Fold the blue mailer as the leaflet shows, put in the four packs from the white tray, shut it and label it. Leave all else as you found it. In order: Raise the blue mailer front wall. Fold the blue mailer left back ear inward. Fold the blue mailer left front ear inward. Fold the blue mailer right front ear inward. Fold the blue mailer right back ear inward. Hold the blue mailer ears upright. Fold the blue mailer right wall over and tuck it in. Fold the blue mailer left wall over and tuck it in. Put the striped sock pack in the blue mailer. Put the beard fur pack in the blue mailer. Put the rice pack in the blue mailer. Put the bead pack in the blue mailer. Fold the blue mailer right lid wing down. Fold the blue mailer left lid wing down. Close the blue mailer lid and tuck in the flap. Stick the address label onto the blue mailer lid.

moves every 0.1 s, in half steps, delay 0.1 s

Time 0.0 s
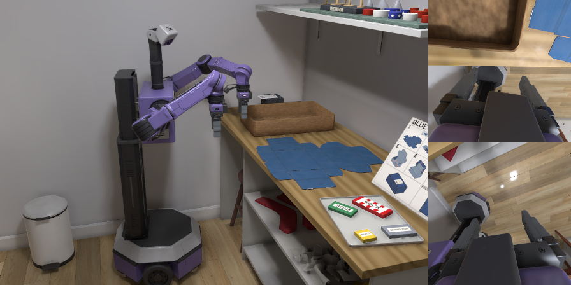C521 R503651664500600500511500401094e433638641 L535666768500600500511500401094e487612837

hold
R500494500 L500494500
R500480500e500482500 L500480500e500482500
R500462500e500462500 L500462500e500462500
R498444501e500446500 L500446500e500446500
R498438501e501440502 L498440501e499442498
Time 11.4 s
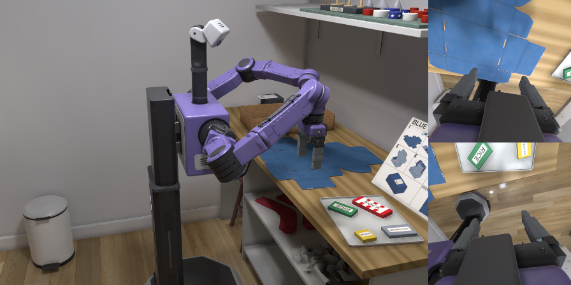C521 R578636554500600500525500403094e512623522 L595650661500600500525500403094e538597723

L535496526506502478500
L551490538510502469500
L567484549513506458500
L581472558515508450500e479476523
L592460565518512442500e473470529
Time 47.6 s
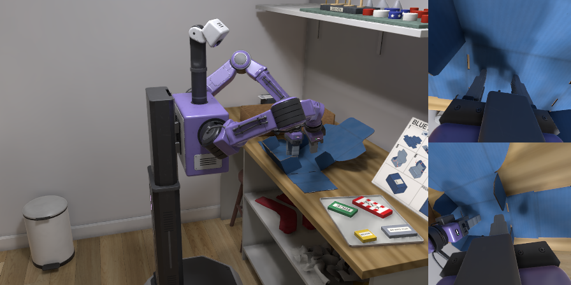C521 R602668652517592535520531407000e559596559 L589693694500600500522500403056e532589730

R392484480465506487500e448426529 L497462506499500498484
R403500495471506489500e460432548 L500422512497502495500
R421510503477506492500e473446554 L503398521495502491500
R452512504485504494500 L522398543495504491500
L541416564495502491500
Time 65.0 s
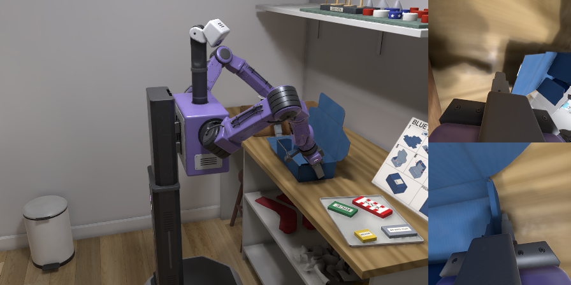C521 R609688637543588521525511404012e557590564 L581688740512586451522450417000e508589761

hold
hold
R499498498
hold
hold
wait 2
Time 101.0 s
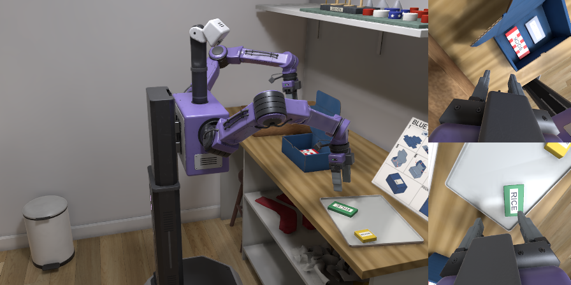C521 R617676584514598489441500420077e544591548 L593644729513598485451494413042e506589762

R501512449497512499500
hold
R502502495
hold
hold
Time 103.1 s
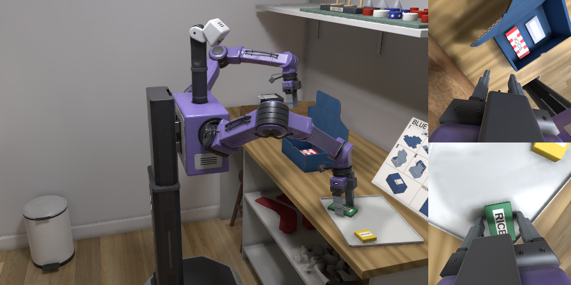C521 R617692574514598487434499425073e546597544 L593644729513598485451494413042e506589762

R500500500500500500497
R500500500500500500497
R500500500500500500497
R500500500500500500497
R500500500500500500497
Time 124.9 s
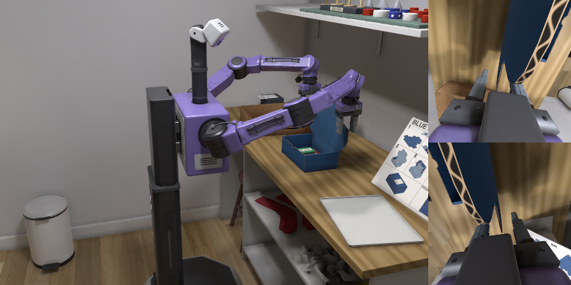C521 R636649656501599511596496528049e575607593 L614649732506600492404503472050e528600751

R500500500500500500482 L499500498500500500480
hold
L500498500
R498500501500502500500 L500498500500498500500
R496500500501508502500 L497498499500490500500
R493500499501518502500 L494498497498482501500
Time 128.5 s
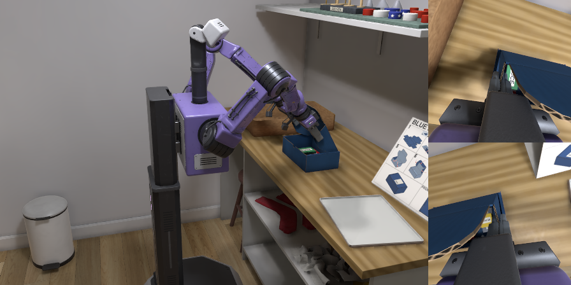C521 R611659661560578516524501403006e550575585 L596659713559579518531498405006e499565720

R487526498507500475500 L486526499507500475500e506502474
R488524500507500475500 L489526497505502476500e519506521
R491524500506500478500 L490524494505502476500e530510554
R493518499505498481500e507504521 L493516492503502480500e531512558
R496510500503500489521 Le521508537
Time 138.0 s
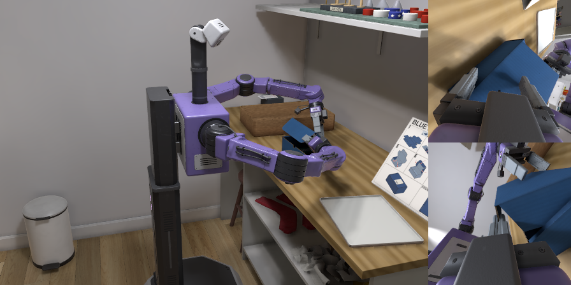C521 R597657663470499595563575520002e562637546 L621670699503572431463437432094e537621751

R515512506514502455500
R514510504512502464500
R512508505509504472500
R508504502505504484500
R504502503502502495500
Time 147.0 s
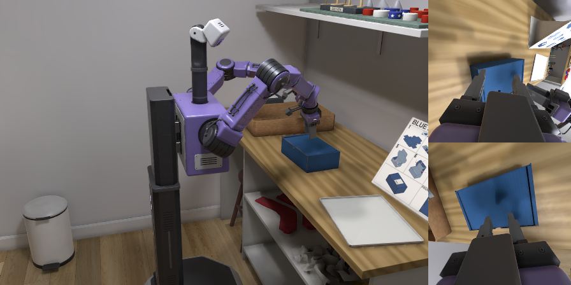C521 R606658676516594530525525407036e551576595 L615653721540575447506440420060e513606769

R547468473463498496500 L481496559494458497500
R542474476469498497500 L481498559493458495500
R533480481473498497500 L481498559493458495500
R519488489 L481498559492456493500e437496519
R509494495 L481496559493456492500e442494515
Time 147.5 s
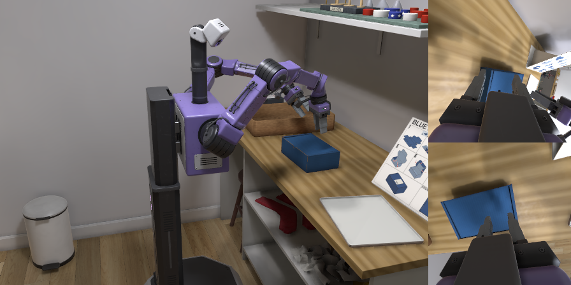C521 R615652671518598506527501404036e551577606 L611652735559570459529435430060e499603775

L479498560493458492500
L479496560495458491500
L480498562494458490500
L481498564495458487500
L479498565495458487500e462446473
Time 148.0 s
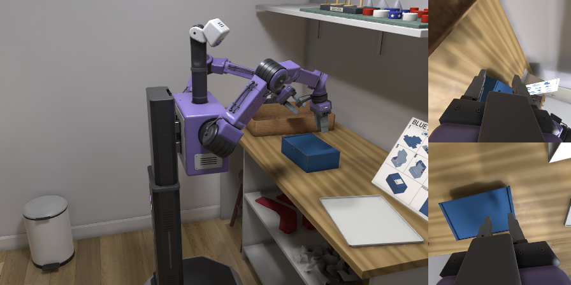C521 R616652671518598505527500404036e551578607 L606652748574563478545429446060e486600777

L477498566495458487500e473426456
L479496560496462489500e477440460
L481500548497470490500e471502502
L484500546496474489500e454602561
L484498557496470484500e442662584
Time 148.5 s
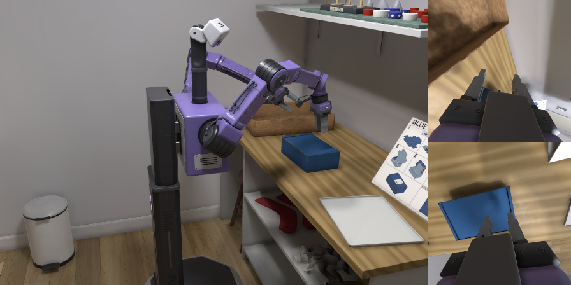C521 R616652670518598505527500404036e551578607 L601651761583555498551422462060e478590771

L481496573494464481500e446690572
L479494576494462478500e454684544
L477494573493462476500
L475494574492462474500e464640505
L474496577491464473500e468610493
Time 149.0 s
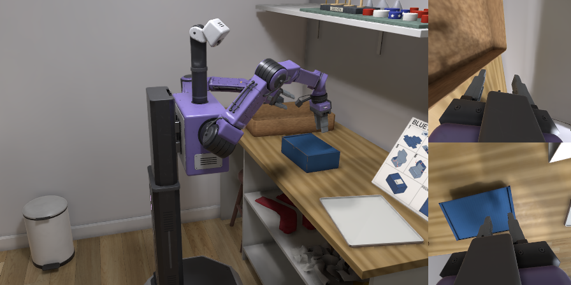C521 R616652671518598505527500404036e551578607 L597650776589542518545413480060e467628785

L474500579489466472500e467590486
L474498577489468469500
L477496573489472467500
L477496568489474467500
L481498559488478470500
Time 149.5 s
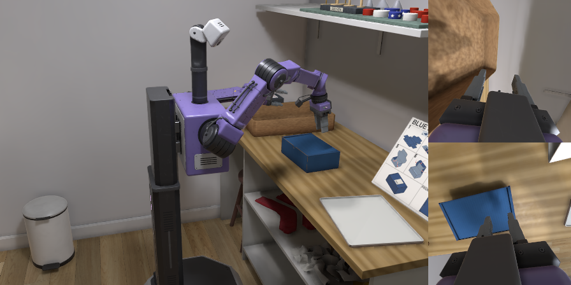C521 R616651671518598505527500404036e551578607 L591650793590524538527404497060e460650781

L484498548491482475500
L491498528
L495500512499494494500
hold
hold
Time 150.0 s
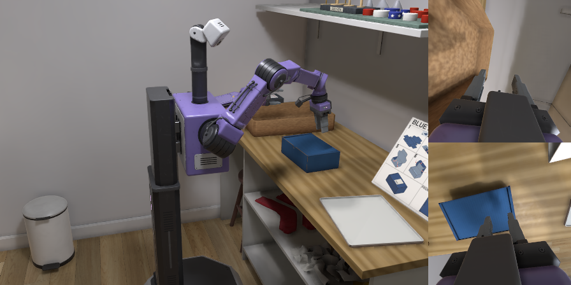C521 R616652671518598505527500404036e551578607 L588649801588514546513401504060e459662777

hold
hold
B495500507
B486500520
R496498500 L496498500 B475499538
R490494503 L488496502 B465498553
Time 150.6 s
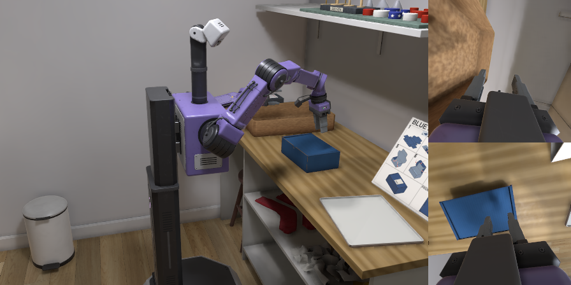C521 R614652673518598505529500404036e550578608 L584650803587514548514401504060e454663776

B457497565
L492498502 B451497570
R497498499 B449497573
B450497572
B453497570
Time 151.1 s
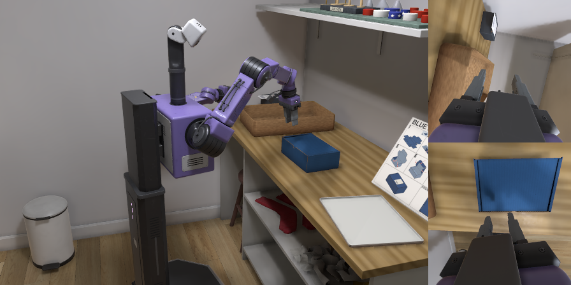C521 R583652696516598509550500413036e536578619 L525650816574514566512401507060e405663760

L502500499 B459497561
B467498548
R506502499 L506500499 B477499532
B488499515
R510504497 L512502500 B502500506
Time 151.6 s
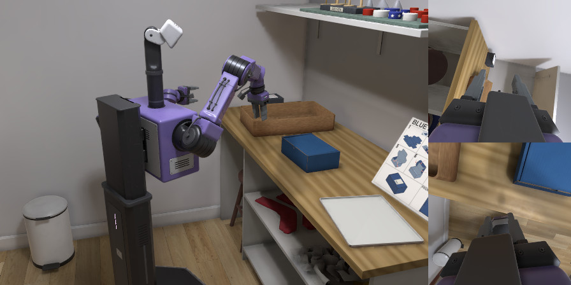C521 R552651710515598512566499425036e523578625 L471649816559513579510401509060e366663737

B516500508
B530500518
B543501527
R501504506 L500502504 B553501534
L500502504 B560502538
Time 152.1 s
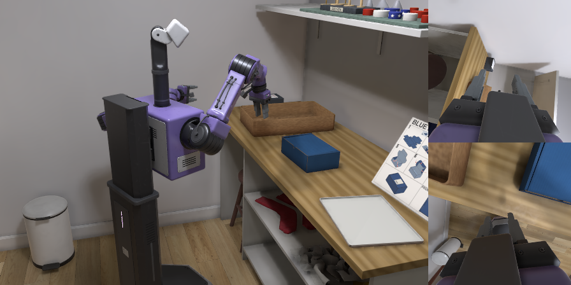C521 R557651721514598513570500428036e530577635 L471649823555513582510401510060e369663741

R500502504 L499502503 B564502540
B565502540
B562502536
B555502533
B546501527
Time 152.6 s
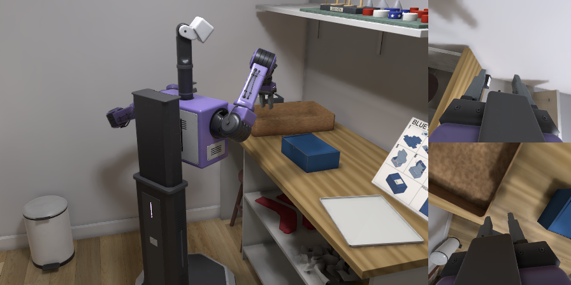C521 R566652760512598515579500438036e551578670 L468650849544514589509401511060e377663753

B533501519
R499496494 L499496494 B519500511
L502494495 B507500502
B500500489
L500496496 B498500476
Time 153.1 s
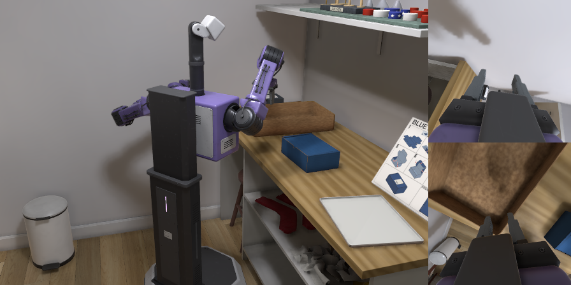C521 R569652778511598515582500443036e560578688 L465650861538514591508401512060e381663759

R503500498 L503500498 B499500463
R506502499 B500500452
L505500502 B499500443
B498500435
R500498496 L501496497500502500500 B498500428
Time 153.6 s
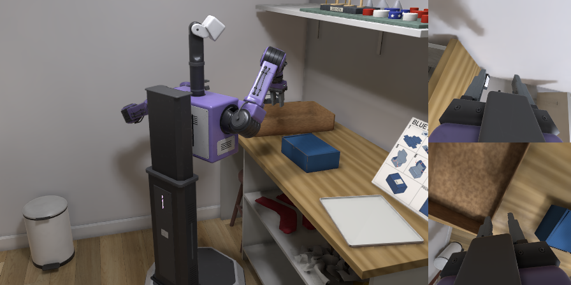C521 R583652763513598514574500433036e561577675 L491650860550514585509401511060e393663771

B498500422
B498500419
B498500418
L502500499 B499500419
B499500421
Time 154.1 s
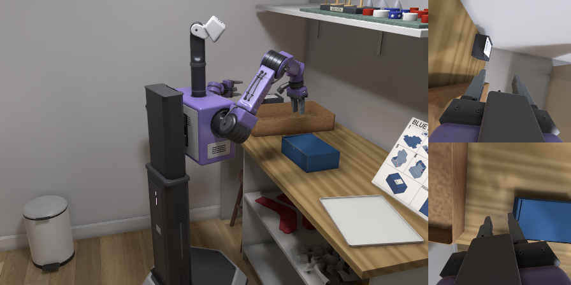C521 R603652729516598510553500415036e559577651 L541649847572514568512401508060e423662788

B498500426
B498500432
L497500499 B498500441
L496500500 B499500450
L497500502 B499500462
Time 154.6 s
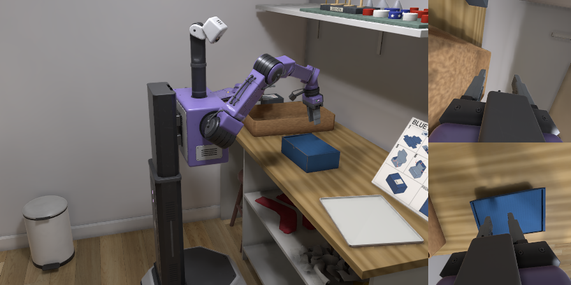C521 R613652694518598506530500405036e550577629 L584649824587514547513401504060e454662797

R499500503 B500500474
B500500487
R498500505 L497500502500498500500
hold
hold
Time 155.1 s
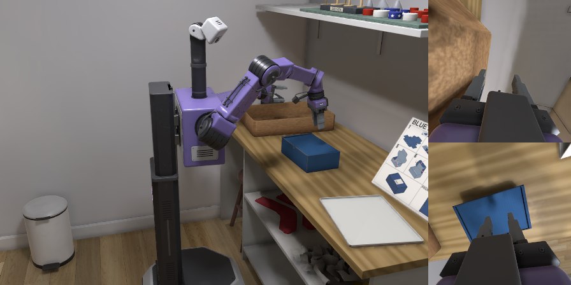C521 R615652683518598504522500402036e547577623 L596649814590514540514401503060e465662798

hold
L500498500
hold
hold
hold
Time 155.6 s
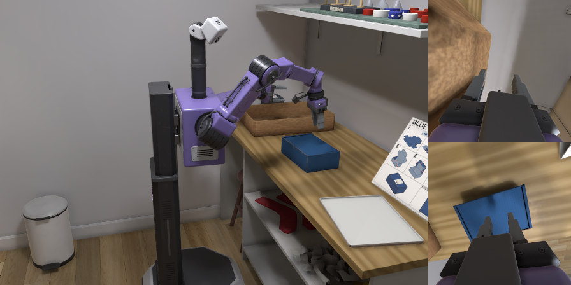C521 R615652683518598504522500402036e547578624 L595649815590514541514401503060e464662798

hold
L497500504
R498500501500498500500 L487500519
R497500502500496500500 L472502541501500497500
R493498504500492500500 L452504570500498496500
R491498505501490502500 L439504592502498495500
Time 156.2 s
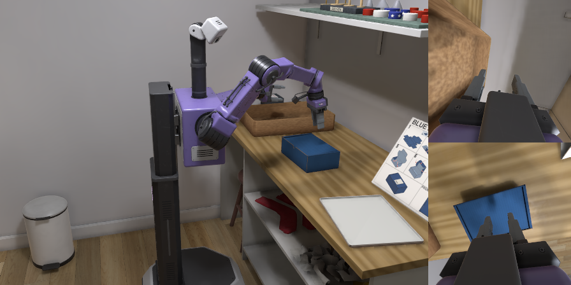C521 R615652683518598504523500403036e547578624 L592649819590513541513401503060e462663797

R490498506499490503500 L430504604502496495500
R489500504499490503500 L430504604503498494474
R492500502498492501500 L429506607502496495500e448474490
R495500503500492500500 L429504607502498495500e450456496
R497498502 L429504607502498495500e455440502
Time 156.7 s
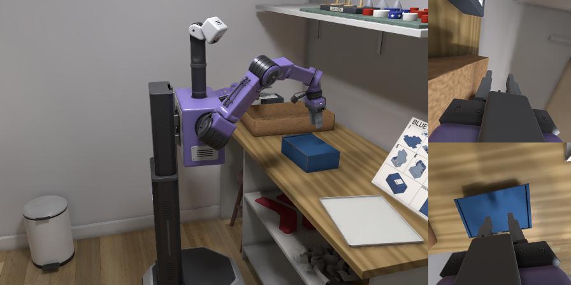C521 R613651684517598505530500405036e547577623 L577651842590509543509400502034e450663793

L430506604502498495500e460424506
L434512606502496495500e474404515
L438520606502496495500e489398518
L449534605503496494500e512412521
L459550601502498495500e534444524
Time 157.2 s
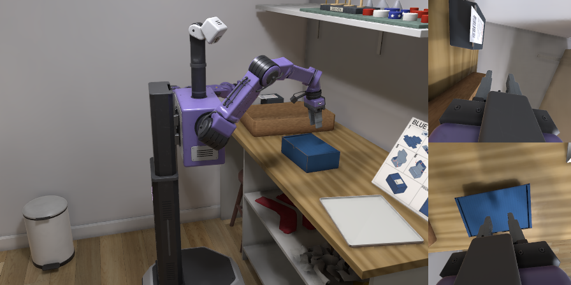C521 R612651685517598506532500405036e547577622 L562653866589504544504400501034e442644795

L466564602502498495500
L476572596502498495500
R500500500 L491572569
L506564538
L510540513
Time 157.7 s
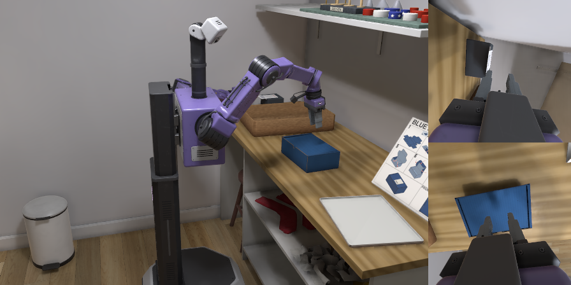C521 R612651685517598505532500405036e547577622 L556668885589500545500400500034e454637801

L506518503
hold
hold
hold
L512504505500500500496
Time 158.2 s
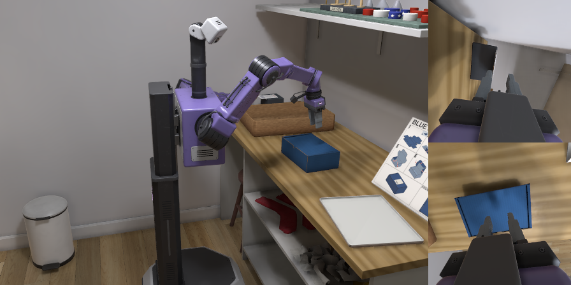C521 R612651685517598506532500405036e547577622 L557671887589500546500400500034e459638803

L524510510
L541516516
L549518521500502500500
L550512520
L546508516
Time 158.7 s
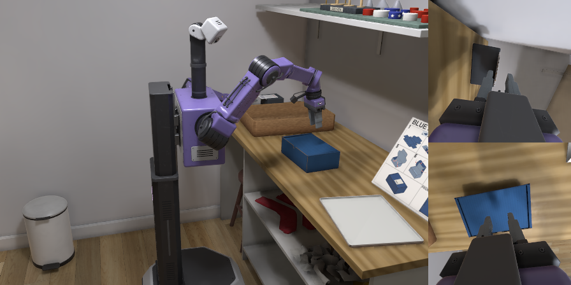C521 R612651685517598505532500405036e547577622 L564674890590500545500400500030e467638805

L541504511
L535502510
L522500506
L511500503
hold
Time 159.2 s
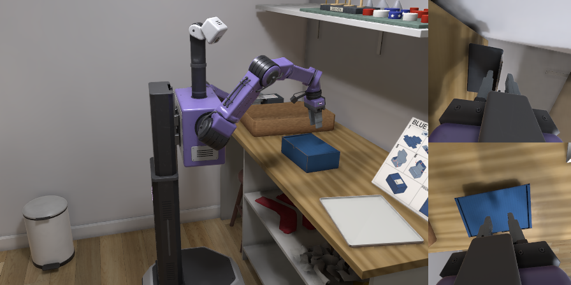C521 R612651685517598505532500405036e547577622 L572675892590500544500400500030e480638805

L500498500500500500470
hold
hold
L499500498
hold
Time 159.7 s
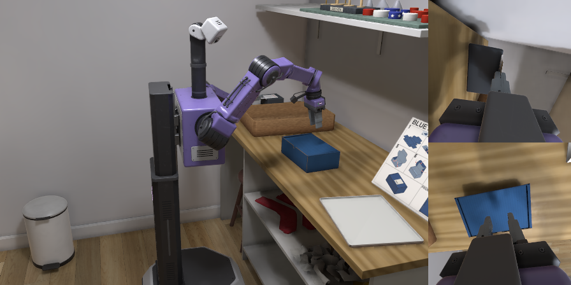C521 R612651685517598505532500405036e547577622 L572675892590500544500400500000e480638805

hold
L497498499
L488490495
L474478491
L458462487
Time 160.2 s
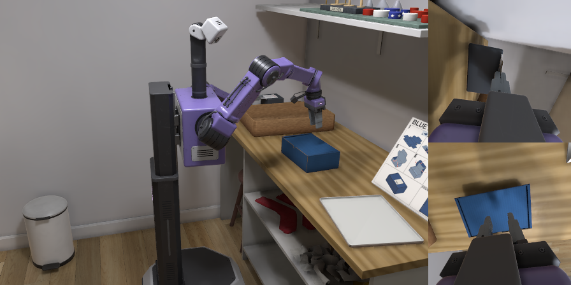C521 R612651685517598505532500405036e547577622 L571674892590500545500400500000e479638805

L450448485
L453438485
L459432489
L470438492
L478448494
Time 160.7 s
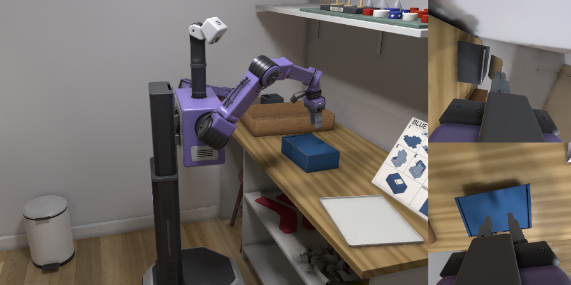C521 R612651685517598505532500405036e547577622 L561662889589500545500400500000e462638803

L488470495
hold
hold
L500500500
hold
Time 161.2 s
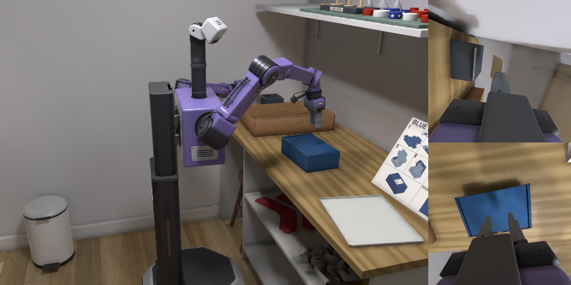C521 R612651685517598505532500405036e547577622 L559657888590500545500400500000e457637802

L503498498
L521494488
L545486474501500497500
L576478459
L599472447502500495500
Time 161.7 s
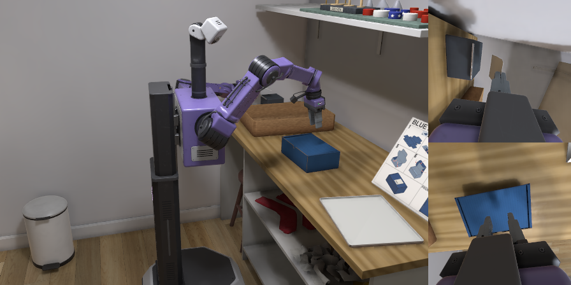C521 R612651685517598505532500405036e547577622 L564655886590499545499400500000e458637802

L609470436
L609470432502500495500
L601474427
L594478422501500497500
L586484412
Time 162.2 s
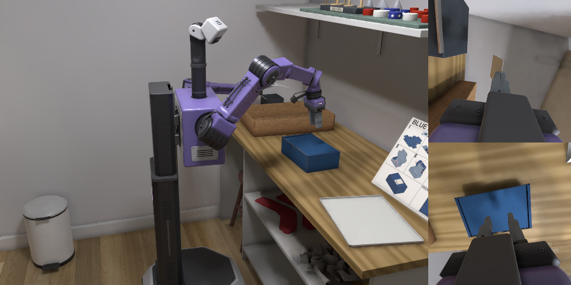C521 R612651685517598505532500405036e547577622 L588649872590496544496400499000e467637804

L578488403
L573494394
L566496389500498500500
L561498385
L555498382
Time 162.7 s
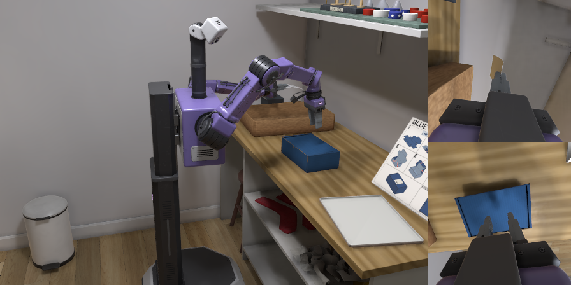C521 R612651685517598505532500405036e547577622 L605647849589495545495400499000e475634805

L548498377
L539498374
L531500372
L526500371
L519500370
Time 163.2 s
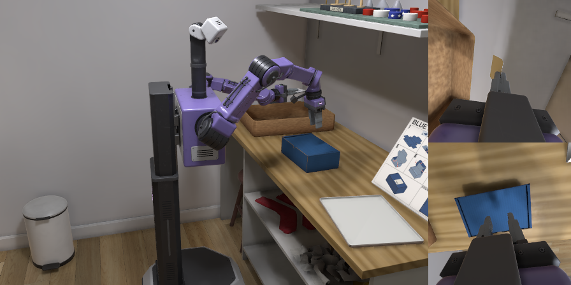C521 R612651685517598505532500405036e547577622 L615647821589495545495400498000e484629805

L511502370
L500504369499500503500
L488506369
L476506371498502505500
L468508374
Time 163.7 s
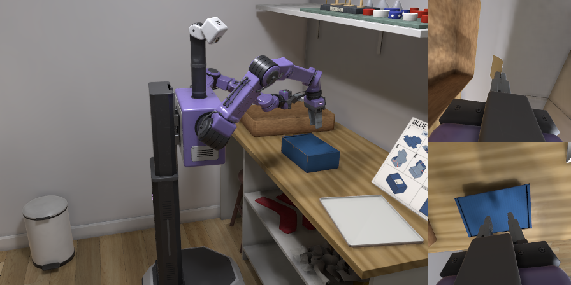C521 R612651685517598505532500405036e547577622 L616648792589496545497400499000e494624803

L461510377498500505500e542484485
L456510378498500505500
L456512378497500506500
L455512376497500506500
L458514377498498508500
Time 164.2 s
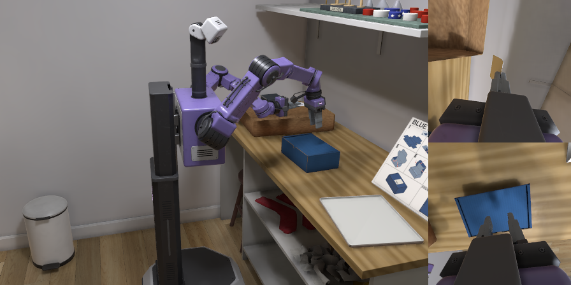C521 R612651685517598505532500405036e547577622 L607650764590501544501400501000e504620799

L460514376498498508500
L461518375498498508500
L461520375498496508500e601466402
L464520376498496508500
L467520376498496508500
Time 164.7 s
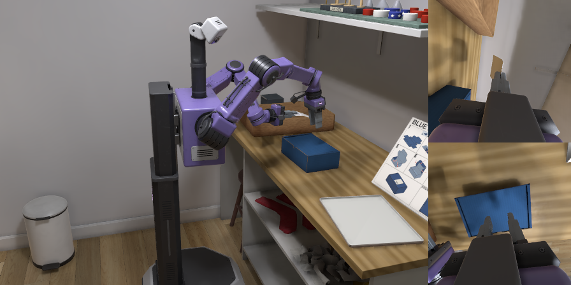C521 R612651685517598505532500405036e547577622 L598654736589508546508400502000e525611784

L477518373498498508500
L485516371497498506500
L500514369498498505500
L512510371
L527506372499500503500
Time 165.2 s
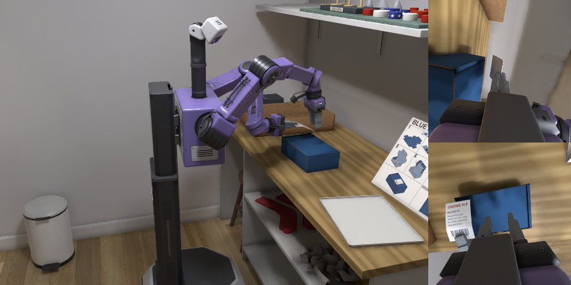C521 R612651685517598505532500405036e547577622 L594658707587513548512401504000e542606755

L535502375e526534396
L534500389e519536411
L528500411e512532431
L520498445
hold
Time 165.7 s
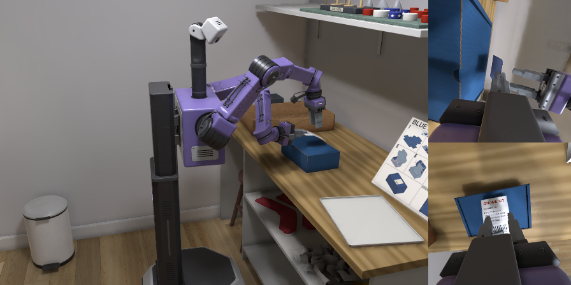C521 R612651684517598506532500405036e547577622 L601659683586514548513401505000e548612732

L504498495
hold
hold
R511510503 L503508501
R520520507 L504518503
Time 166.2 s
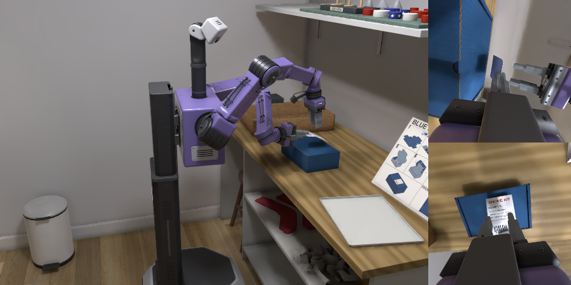C521 R612651685517598506532500405036e547577622 L602659681587514548513401504000e548613729

R535534513 L504530503
R543544515 L502538503
R545552514 L496542500
R539558512 L490540499
R527552508 L488534495
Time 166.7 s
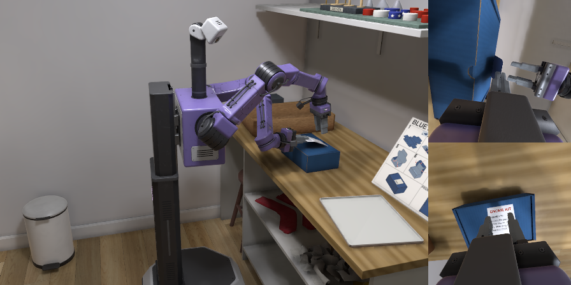C521 R620660687516599505532500405036e552584627 L602666681587514548513401504000e549617728

R517546506 L489526497
R506540503
R503538501 L495506498
R500538500
R500534500
